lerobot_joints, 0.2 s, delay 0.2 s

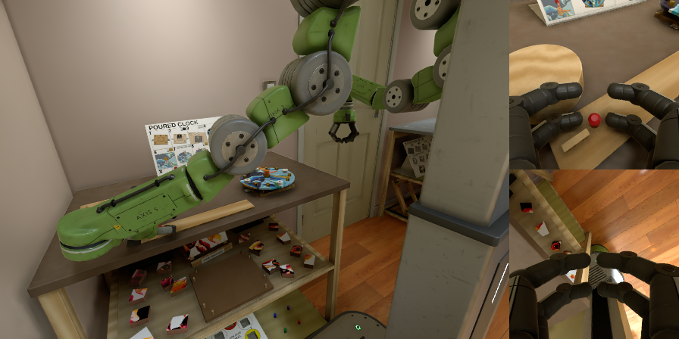R joints 18 -31 85 51 132 132 -122, 438 -314 952, 0 0 -100, -57 -82 0, 5, tips 18 -11 131, 18 10 131, -18 11 131, -18 -11 130. L joints 72 9 37 25 98 -119 15, 400 491 865, 70 -53 -47, -60 -80 0, 24, tips 19 20 130, 18 -20 130, -18 -20 131, -18 21 131. Torso joints 789. Base. Camera -230 537 1211, 81 -47 -34, -51 -86 -5
{"right_j1.pos": 18.2, "right_j2.pos": -30.7, "right_j3.pos": 84.8, "right_j4.pos": 50.6, "right_j5.pos": 131.5, "right_j6.pos": 132.1, "right_j7.pos": -122.0, "right_grip.pos": 4, "right_thumb_x.pos": 18.4, "right_thumb_y.pos": -10.5, "right_thumb_z.pos": 130.6, "right_index_x.pos": 18.4, "right_index_y.pos": 10.4, "right_index_z.pos": 130.6, "right_middle_x.pos": -18.4, "right_middle_y.pos": 10.6, "right_middle_z.pos": 130.6, "right_ring_x.pos": -18.4, "right_ring_y.pos": -10.6, "right_ring_z.pos": 130.4, "left_j1.pos": 71.6, "left_j2.pos": 9.2, "left_j3.pos": 36.7, "left_j4.pos": 25.1, "left_j5.pos": 97.8, "left_j6.pos": -119.0, "left_j7.pos": 14.5, "left_grip.pos": 19, "left_thumb_x.pos": 18.8, "left_thumb_y.pos": 20.3, "left_thumb_z.pos": 130.2, "left_index_x.pos": 18.4, "left_index_y.pos": -19.8, "left_index_z.pos": 130.4, "left_middle_x.pos": -18.4, "left_middle_y.pos": -19.9, "left_middle_z.pos": 130.7, "left_ring_x.pos": -18.4, "left_ring_y.pos": 20.6, "left_ring_z.pos": 130.9, "t1.pos": 788.7, "forward.pos": 0.0, "left.pos": 0.0, "turn_left.pos": 0.0}

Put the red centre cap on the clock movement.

{"right_j1.pos": 18.1, "right_j2.pos": -30.8, "right_j3.pos": 85.5, "right_j4.pos": 50.0, "right_j5.pos": 131.5, "right_j6.pos": 132.1, "right_j7.pos": -121.9, "right_grip.pos": 4, "right_thumb_x.pos": 18.4, "right_thumb_y.pos": -10.5, "right_thumb_z.pos": 130.5, "right_index_x.pos": 18.4, "right_index_y.pos": 10.0, "right_index_z.pos": 130.6, "right_middle_x.pos": -18.4, "right_middle_y.pos": 10.8, "right_middle_z.pos": 130.6, "right_ring_x.pos": -18.4, "right_ring_y.pos": -10.5, "right_ring_z.pos": 130.4, "left_j1.pos": 71.5, "left_j2.pos": 9.1, "left_j3.pos": 36.4, "left_j4.pos": 25.8, "left_j5.pos": 97.8, "left_j6.pos": -119.1, "left_j7.pos": 14.9, "left_grip.pos": 12, "left_thumb_x.pos": 18.8, "left_thumb_y.pos": 16.3, "left_thumb_z.pos": 130.2, "left_index_x.pos": 18.4, "left_index_y.pos": -14.8, "left_index_z.pos": 130.4, "left_middle_x.pos": -18.4, "left_middle_y.pos": -14.9, "left_middle_z.pos": 130.7, "left_ring_x.pos": -18.4, "left_ring_y.pos": 15.0, "left_ring_z.pos": 130.6, "t1.pos": 787.1, "forward.pos": 0.0, "left.pos": 0.0, "turn_left.pos": 0.0}
